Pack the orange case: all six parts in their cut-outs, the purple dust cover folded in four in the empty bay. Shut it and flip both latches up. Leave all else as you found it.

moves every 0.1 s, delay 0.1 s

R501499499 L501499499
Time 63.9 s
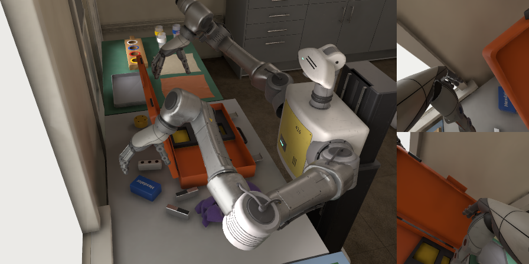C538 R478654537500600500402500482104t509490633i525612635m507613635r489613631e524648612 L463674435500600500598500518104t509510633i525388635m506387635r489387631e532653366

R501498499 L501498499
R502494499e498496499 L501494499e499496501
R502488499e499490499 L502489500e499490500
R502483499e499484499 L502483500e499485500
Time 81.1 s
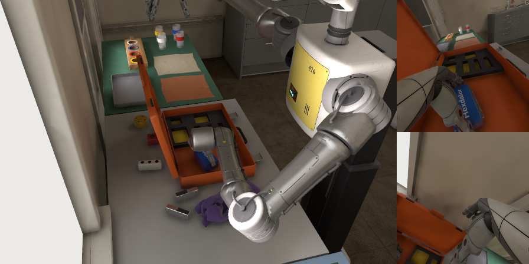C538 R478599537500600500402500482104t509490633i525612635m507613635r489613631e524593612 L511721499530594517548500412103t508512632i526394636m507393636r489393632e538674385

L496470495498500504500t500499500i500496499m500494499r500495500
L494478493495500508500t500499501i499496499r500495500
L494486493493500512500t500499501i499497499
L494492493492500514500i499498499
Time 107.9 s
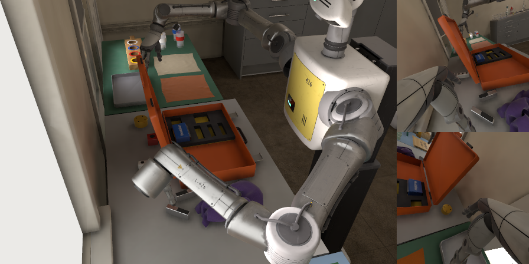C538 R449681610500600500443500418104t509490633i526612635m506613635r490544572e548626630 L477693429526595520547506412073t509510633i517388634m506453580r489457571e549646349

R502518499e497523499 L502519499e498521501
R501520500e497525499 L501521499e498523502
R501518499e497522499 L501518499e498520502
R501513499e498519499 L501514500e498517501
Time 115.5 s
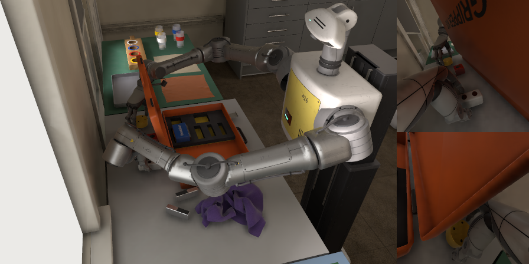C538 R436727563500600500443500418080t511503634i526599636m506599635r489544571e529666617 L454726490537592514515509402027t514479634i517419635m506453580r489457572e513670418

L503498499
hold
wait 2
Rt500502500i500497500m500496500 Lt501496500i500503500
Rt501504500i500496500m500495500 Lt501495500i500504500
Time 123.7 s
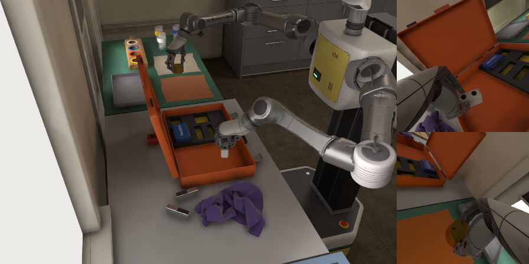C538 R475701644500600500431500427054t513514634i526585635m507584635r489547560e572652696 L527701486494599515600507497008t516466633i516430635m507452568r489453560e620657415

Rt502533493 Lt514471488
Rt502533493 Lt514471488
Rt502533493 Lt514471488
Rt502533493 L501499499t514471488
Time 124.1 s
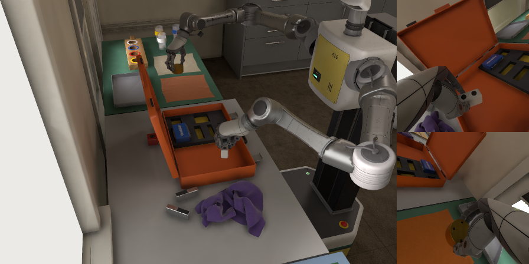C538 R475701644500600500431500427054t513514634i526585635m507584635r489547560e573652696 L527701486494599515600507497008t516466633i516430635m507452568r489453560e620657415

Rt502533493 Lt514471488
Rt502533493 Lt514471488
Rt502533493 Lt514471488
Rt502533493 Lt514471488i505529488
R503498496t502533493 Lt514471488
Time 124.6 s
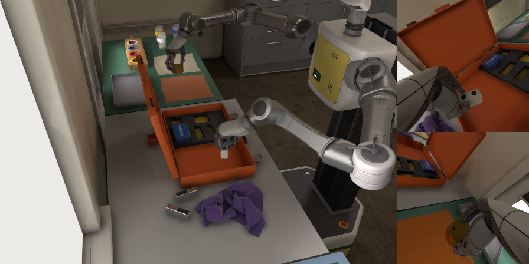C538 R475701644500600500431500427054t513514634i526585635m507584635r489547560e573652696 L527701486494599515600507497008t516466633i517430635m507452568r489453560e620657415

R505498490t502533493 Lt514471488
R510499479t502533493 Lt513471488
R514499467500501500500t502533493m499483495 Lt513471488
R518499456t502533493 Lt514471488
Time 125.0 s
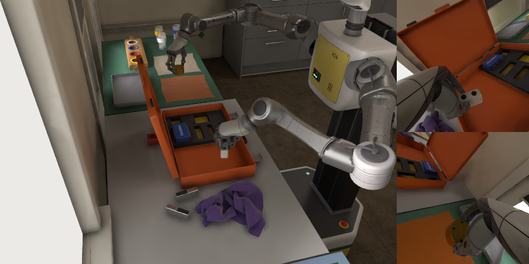C538 R477701640500600500431500428054t513514634i526585635m507584635r489547560e573652696 L527701486494599515600507497008t516466633i517430635m507452568r489453560e620657415

R521499450t502533493 Lt514471488
R522500448t502533493m500483495 Lt514471488
R522500448499501500500t502533493 Lt514471488
R522500448t502533493 Lt514471488
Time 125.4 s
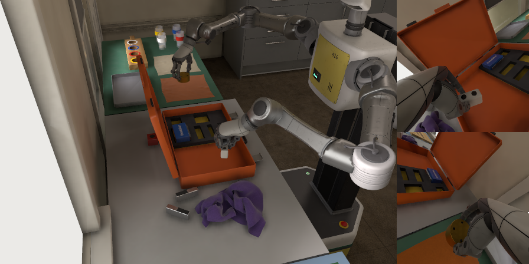C538 R485702620500600501430500428054t513514634i526585635m507584635r489547560e570655694 L527701486494599515600507497008t516466633i517430635m507452568r489453560e620657415

R522500449500501500500t502533493 Lt513471488
R522500448500501500500t502533493 Lt513471488
R522500448t502533493 Lt513471488
R522500448t502533493 Lt513471488
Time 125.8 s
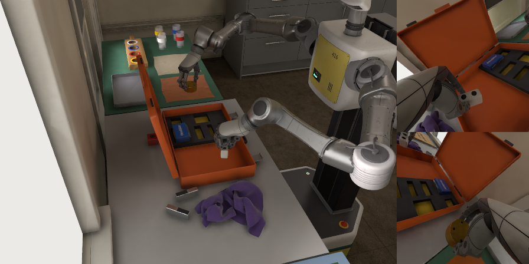C538 R494703598500600500429500430054t513514634i526584635m507584635r489547560e564662687 L527701486494599515600507497008t516466633i517430635m507452568r489453560e620657415

R522500448499501500500t502533493 Lt513471488
R522502450t502533493 Lt513471488
R520504453t503533493 Lt513471488
R515513465t503533493 Lt513471488
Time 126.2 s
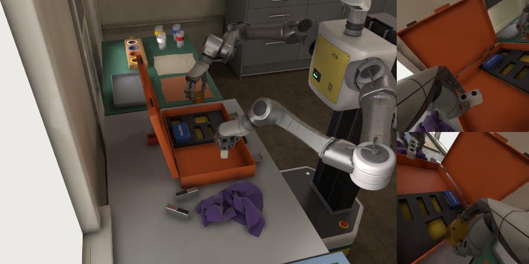C538 R502704576500600500428500431054t513514634i526584635m507584635r489547560e555670674 L527701486494599515600507497008t516466633i517430635m507452568r489453560e620657415

R509526481t503533493 Lt513471488
R504529495t503533493e503517493 Lt513471488
R502521500t503533493e504511498 Lt513471488
R501511501t503533493e502506499 Lt513471488
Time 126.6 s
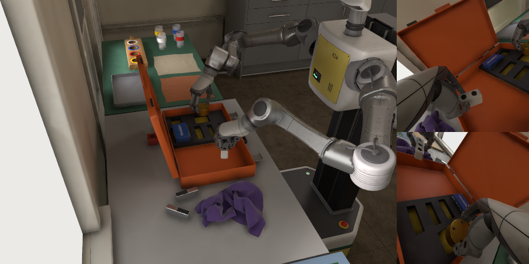C538 R506712566501600500428500431054t513514634i526584635m507584635r489547560e553678667 L527701485494599515600507497008t516466633i517430635m507452568r489453560e620657415

Rt503533493 Lt513471488
Rt503533493 Lt513471488
R501498501500501501500t503533493 Lt513471488
Rt503533493 Lt513471488
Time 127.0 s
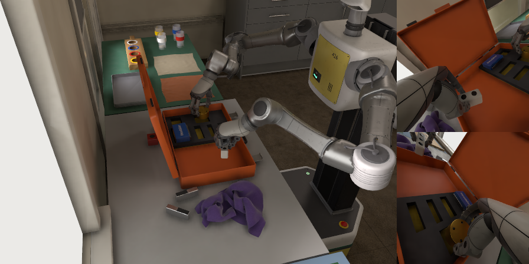C538 R506716566500600500428500430054t513514634i526584635m507584635r489547560e554680667 L527701486494599515600507497008t516466633i517430635m507452568r489453560e620657415

Rt503533493 Lt513472488
Rt503533493 Lt513472488
Rt503533493 Lt513472489
Rt503533493 Lt513471489
R501499501t503533493 Lt513471489
Rt503533493 Lt513471489
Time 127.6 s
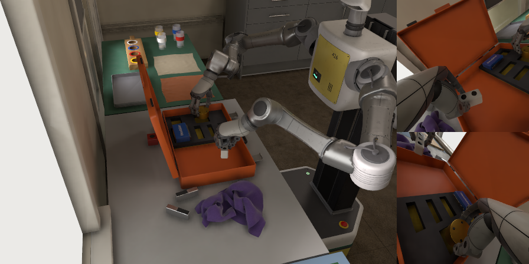C538 R506716566500600500428499431054t513514634i526584635m507584635r489547560e554680667 L527701486494599515600507497009t516466634i517430635m507452568r489453560e620657415

Rt503533493 Lt513471488
Rt503533493 Lt513471488
Rt503533493 Lt513471488
Rt503533493 Lt513471488
R500500500501500499500t503533493 Lt513471488
R499502500t503533493 Lt513471488
R499503500t503533493 Lt513472488
R500504500t503533493 Lt513472488
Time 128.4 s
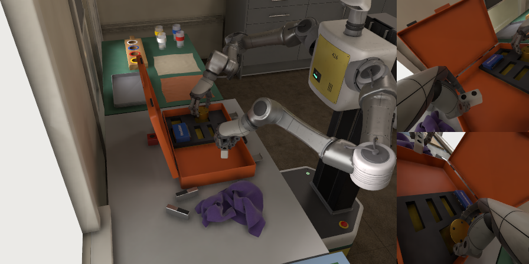C538 R506717566501600501427501431054t513514634i526584635m507584635r489547560e553680667 L527701486494599515600507497008t516466634i517430635m507452568r489453560e620657415

R501504500t503533493 Lt512472488
R501504500t503533493 Lt512472489
R501504501t503533493 Lt512472489
R501504501t503533493 Lt512472489
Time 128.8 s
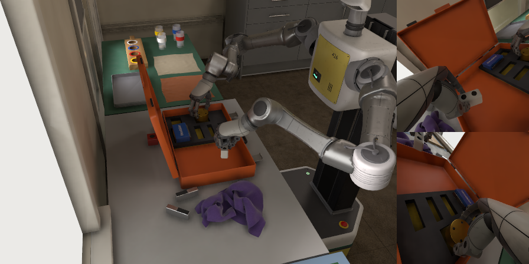C538 R506719566501600501428501431054t513514634i526584635m507584635r489547560e554681666 L527701486494599515600507497008t516466633i517430635m507452568r489453560e620657415

R501504501t503533493 Lt512472489
R501504500t503533493 Lt512472489
R501504500t503533493 Lt512472489
R501503500t503533493 Lt512472489
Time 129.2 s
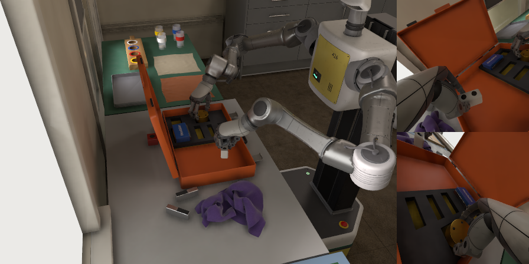C538 R506722566501600501428501431054t513514634i526584635m507584635r489547560e555683666 L527701486494599515600507497008t516466634i517430635m507452568r489453560e620657415

Rt503533493 Lt512472489
Rt503533493 Lt512472489
Rt503533493 Lt512472489
Rt503534493 Lt512472489
R501499501t502524496i498488499m499488497 Lt512472489
Rt501507500i499497500m500496500 Lt512472489
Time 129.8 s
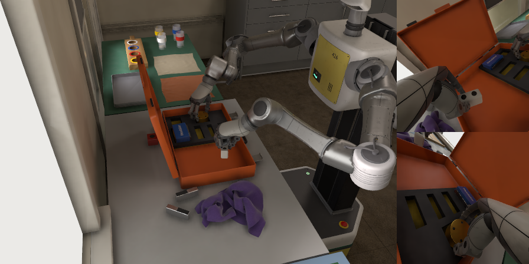C538 R506723566501600501428501431054t513514634i526584635m507584635r489547560e555684666 L527701486494599515600507497008t516466634i517430635m507452568r489453560e620657415

Rt500499500i500501500m500501500 Lt512472489
Lt512472489
Ri500501500m500501500 Lt512472489
R501499500t500500499i500501500m500501500 Lt512472489
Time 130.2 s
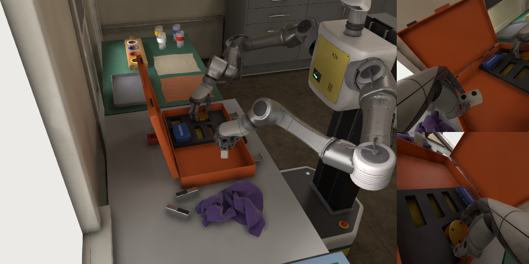C538 R506723566500600501428501431058t512512634i526586635m507586636r489547560e555684666 L527701486494599515600507497008t516466634i517430635m507452568r489453560e620657415

Rt500497500i500503500m500503500 Lt512472489
Rt499494500i500506500m500507500r500498504 Lt512472489
Rt499493500i500508500m500508500r500499505 Lt512472489
Rt500497500r500499506 Lt512472489
Rr500499506 Lt512472489
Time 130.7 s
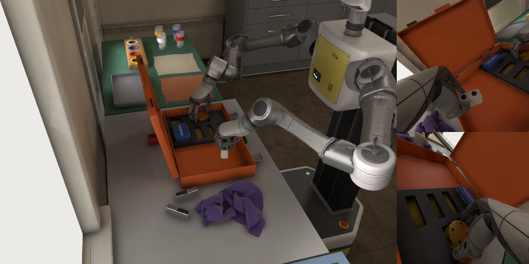C538 R506723566500600501428501431072t511506634i526593636m507593636r489546564e555684666 L527701486494599515600507497008t516466634i517430635m507452568r489453560e620657415

Rt500502500 Lt512472489
Rr500498504 Lt512472489
Lt512472489
Rr500499502 Lt512472489
Lt512472489
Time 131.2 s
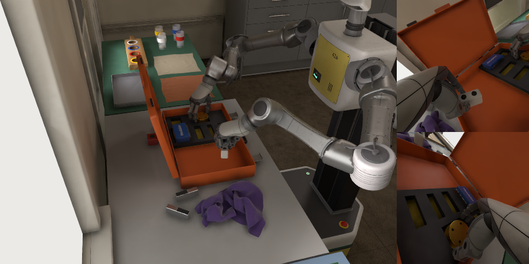C538 R506723566500600501428501431072t511507634i526595636m507595636r489543571e555684666 L527701486494599515600507497008t516466634i517430635m507452568r489453560e620657415

Lt511472489i505530488
R501497500 L500499502t511472489
R501492500 L499499506501499500500t511472489
R501484501 L496499513502498501500t511472489
R501472501 L491500525503496501500t511472489
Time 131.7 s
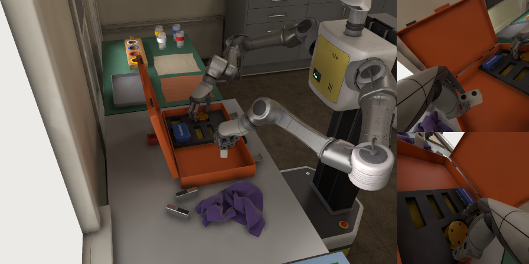C538 R506722566500600501428501431072t511507634i526595636m507595636r489543571e555683666 L526701487494599516600507497009t516466634i517430635m507452568r489453560e619658415

R501462501 L486501536504494501500t511472489
R500457501 L482501543505493501500t511472489
R500458501 L481501547506492502500t511472489
R501468500 L481501549507492502500t511472489e462523534
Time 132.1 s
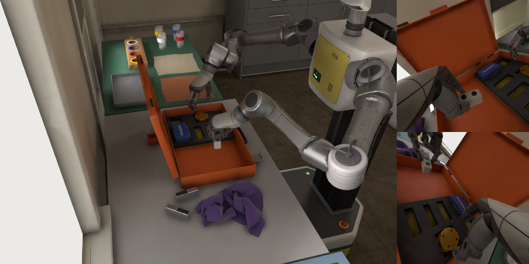C538 R506706566500600500428500431072t511507634i526595636m507595636r489543571e551675667 L519702503491597522599508507009t516466634i517430635m507452568r489453560e608666422

R502480500 L482501550507492502500t511472489e464522537
R501490500 L482501549506492502500t511472489e466520539
L482503548506491502500t511472489e469520541
L482508545507491502500t511472489e474522541
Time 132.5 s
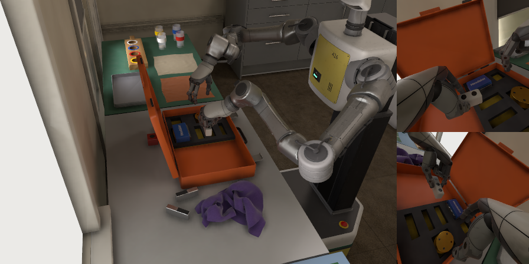C538 R506698566500600501428501431072t511507634i526595635m507595636r489543571e549669666 L511702524486594530598509520009t516466634i517430635m507452568r489453560e592675438

L485514540507492502500t511472489e482524538
L490522528504495502500t511472489e491523528
L495527515t511472489e499520517
L499525505t511472489e504516507
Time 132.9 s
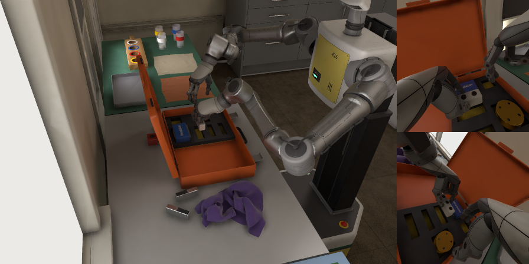C538 R505699567501600501428501431072t511507634i526595636m507595636r489543571e549669666 L504710539481592535595509530009t516466634i517430635m507452568r489453560e584684453

L501516500t511472489
L502507499t511472489
Lt511472489
Lt511472489
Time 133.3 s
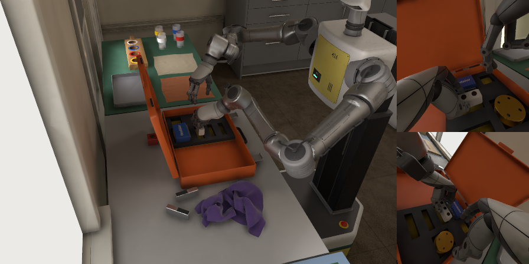C538 R506698566500600501428501431072t511507634i526595636m507595636r489543571e549670666 L504716540480592535595509529009t516466634i517430635m507452568r489453560e585688455

Lt511472489
Lt511472489
Lt511472489
R502499499 L500499500t511472489
Lt511472489
R501499499 Lt511472489
L501499499t511472489
Lt511472489
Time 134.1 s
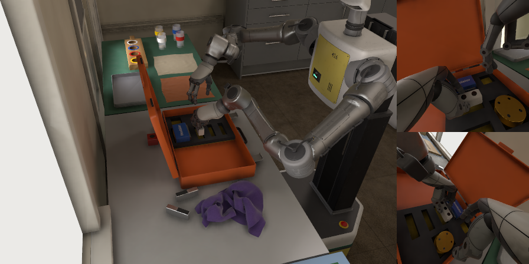C538 R506698566501600501428501431072t511507634i526595635m507595636r489543571e549670666 L504716540480592535595509529009t516466634i517430635m507452568r489453560e585688455

Lt511472489
L502500500t510472489
L502502500t510472489
L502504500500501499500t510472489i505530487
L502504500t510472489
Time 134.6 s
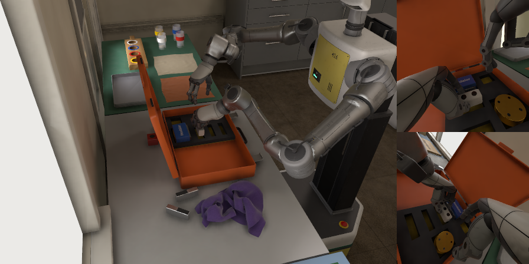C538 R506698566501600501428501431072t511507634i526595635m507595636r489543571e549670666 L504717540481592535595509529009t516466634i517430635m507452568r489453560e585689455

L501504500t511472489
L501504500t511472489
L501504500t511472489
L502504500t511472489
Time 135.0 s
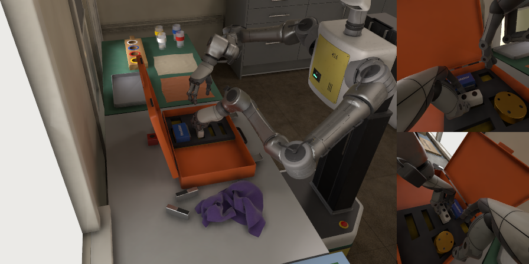C538 R506698566501600501428501431072t511507634i526595636m507595636r489543571e549670666 L504719540482592535595508529008t516466634i519430635m507452568r489453560e586690455

L502504499t511472489
L501505499t511472489
R501499499 L501506499t511472489i503530487
L501508499t511471489
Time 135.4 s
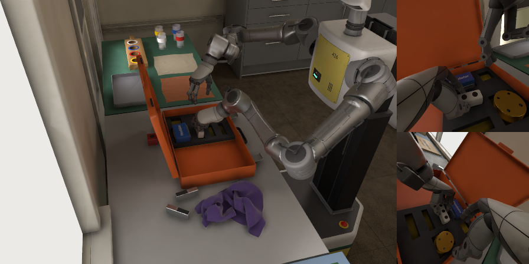C538 R506698566500600501428501431072t511507634i526595636m507595636r489543571e549670666 L504721540481592535595509528009t516466634i519431635m507452568r489453560e586691455

L500497499500500500500t511471489
Lt512471489i504529488
Lt512470488
L502499499t512470488i505528489
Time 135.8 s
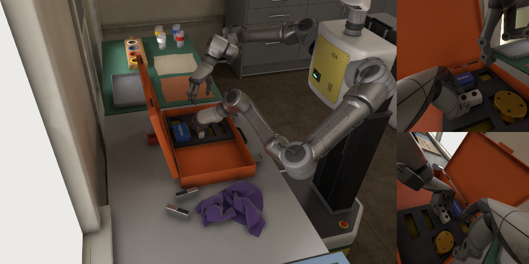C538 R506698566501600501428501431072t511507634i526595635m507595636r489543571e549670666 L504721540481592535595509528009t516467634i516431635m507452568r489453560e586691456

R501499500 Lt512470488
Lt512471488i505528488
Lt512470488i501530486
L500500500t512470488i500531486
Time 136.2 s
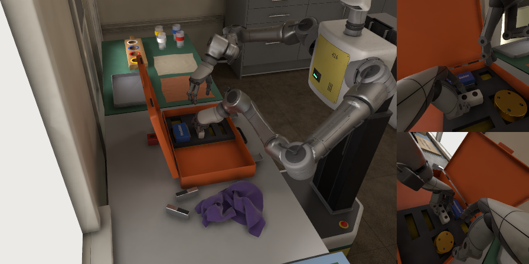C538 R506698566500600501428501431072t511507634i526595635m507595636r489543571e549670666 L504721540481592535595508529009t516467634i520431635m507452568r489453560e587691455

L501502499t512470488i503529487
L501503499t513470488i505528488
L501503499t513470488
L501502500t513470488
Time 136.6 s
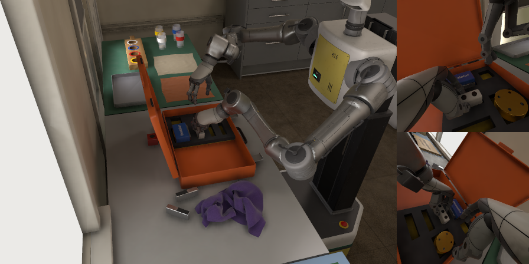C538 R506698566501600501428501431072t511507634i526595636m507595636r489543571e549670666 L504722540481592535595508528009t516467634i517431635m507452568r489453560e587692456

L501502500t513470488
L501502499t513470488
L501502499t513470488
L501502499t513471488
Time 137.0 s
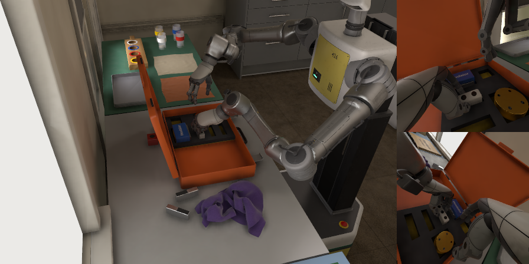C538 R506698566500600501428501431072t511507634i526595636m507595636r489543571e549670666 L504723540481592535596508528009t516467634i517431635m507452568r489453560e587693456

L501503500t513471488
Lt513471488
L501502499t512471488
L501501499t512471489
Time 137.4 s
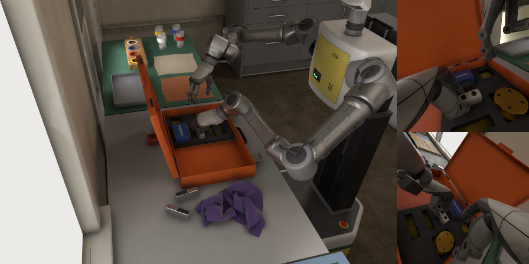C538 R506698566500600501428501431072t511507634i526595636m507595636r489543571e549670666 L504723540482592535596508528009t516466634i517431635m507452568r489453560e587693456

L500500500t512471489
Lt512471488
L501499500t512471488
L503499500t512471488
Lt512471488
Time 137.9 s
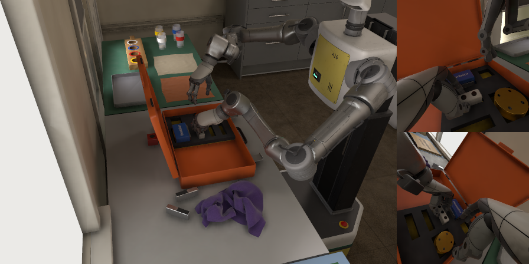C538 R506698566501600501428501431072t511507634i526595636m507595636r489543571e549670666 L504723540482592535596508528009t516467634i517431635m507452568r489453560e587693456

L501498499t512471488
L501498498t512471489
L501500498t512471488
L501502499t512471488
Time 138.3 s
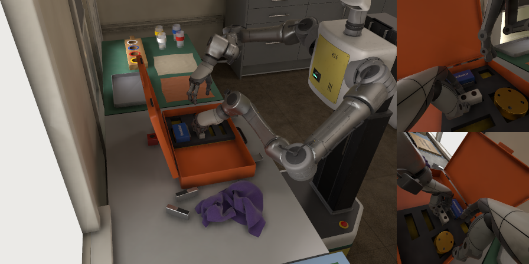C538 R505698566500600501428501431072t511507634i526595635m507595636r489543571e549670666 L504723540481592535596508528009t516467634i517431635m507452568r489453560e587693456

L501503499t512471488
Lt512471488
L501502498t512471489
L500501498t512471489
L499501497t512471489
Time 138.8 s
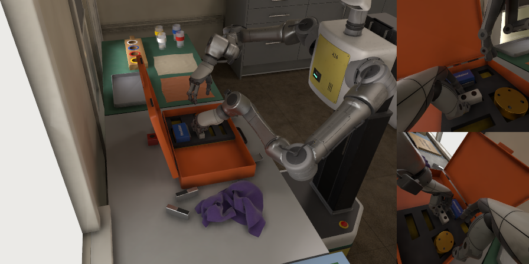C538 R506698566500600501428501431072t511507634i526595636m507595636r489543571e549670666 L504723540481592535596508528009t516466634i517431635m507452568r489453560e588693456

Lt512471488
L500499499t512471488
L500499499t512471488
L500501499t512471488
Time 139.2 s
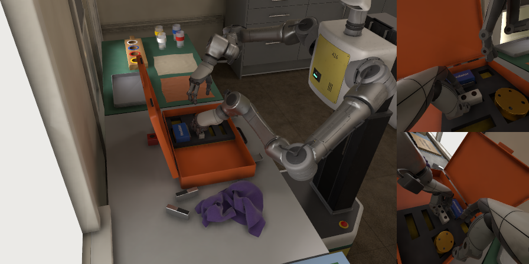C538 R506698566500600501428501431072t511507634i526595636m507595636r489543571e549670666 L504723540482592535596508528009t516467634i517431635m507452568r489453560e587693456

L501501499t512471488
L502502499t512471488
Lt512471489
L501502500t512471489
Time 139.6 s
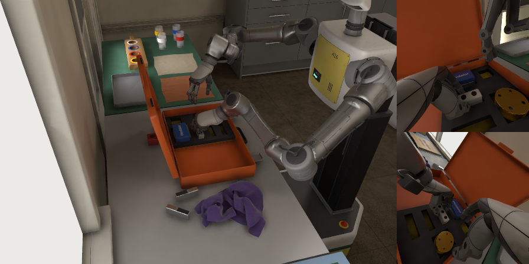C538 R506698566500600501428501431072t511507634i526595635m507595636r489543571e549670666 L504723540481592535596508528009t516466633i517431635m507452568r489453560e588693456

L500501501t512471489
L501501502t512471489
L501500502t512471489
L502499503t512471489
Lt512471489
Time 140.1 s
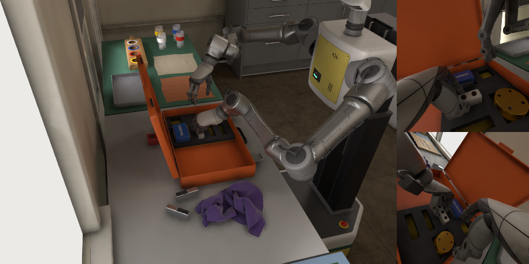C538 R506698566501600501428501431072t511507634i526595636m507595636r489543571e549670666 L504723540482592535596508528009t516467634i517431635m507452568r489453560e587693456

L503499502t512471488
L504498500t512471488
L503499499t512471488
L502501499t512471489
